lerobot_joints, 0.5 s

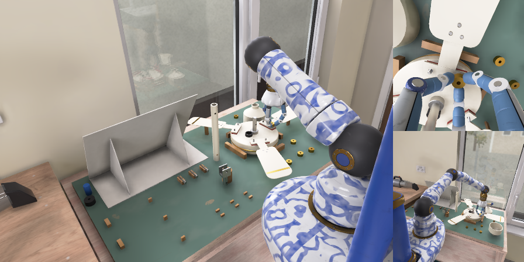R joints 1 63 -53 80 52 63 131, 534 -283 103, -1 0 -100, -98 21 1, 16, tips 0 -16 146, 14 9 146, -13 9 146. Torso joints 568. Base. Camera -174 554 733, 72 -47 -52, -58 -81 -8
{"j1.pos": 0.8, "j2.pos": 63.0, "j3.pos": -52.5, "j4.pos": 79.7, "j5.pos": 52.1, "j6.pos": 63.3, "j7.pos": 130.5, "grip.pos": 11, "thumb_x.pos": 0.0, "thumb_y.pos": -15.8, "thumb_z.pos": 146.1, "index_x.pos": 13.7, "index_y.pos": 8.5, "index_z.pos": 146.0, "middle_x.pos": -13.4, "middle_y.pos": 8.6, "middle_z.pos": 146.2, "t1.pos": 568.0, "forward.pos": 0.0, "left.pos": 0.0, "turn_left.pos": 0.0}

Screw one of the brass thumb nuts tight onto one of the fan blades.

{"j1.pos": -0.4, "j2.pos": 64.2, "j3.pos": -54.9, "j4.pos": 79.9, "j5.pos": 54.2, "j6.pos": 64.2, "j7.pos": 146.3, "grip.pos": 16, "thumb_x.pos": 0.0, "thumb_y.pos": -19.3, "thumb_z.pos": 146.2, "index_x.pos": 16.2, "index_y.pos": 10.3, "index_z.pos": 146.0, "middle_x.pos": -15.8, "middle_y.pos": 9.7, "middle_z.pos": 146.6, "t1.pos": 568.0, "forward.pos": -0.1, "left.pos": -0.1, "turn_left.pos": 0.0}
